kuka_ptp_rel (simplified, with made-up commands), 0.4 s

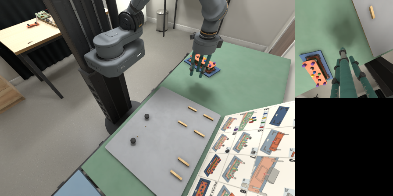R joints -80 71 32 102 -13 52 -17, 459 220 88, 1 1 -100, 22 -98 -1, 40. Torso joints 719. Base. Camera 605 -362 572, -41 47 -78, 79 61 -5

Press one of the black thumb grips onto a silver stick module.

PTP_REL {A1 4.42, A2 10.41, A3 -4.90, A4 10.76, A5 2.50, A6 -6.57, A7 -12.97}
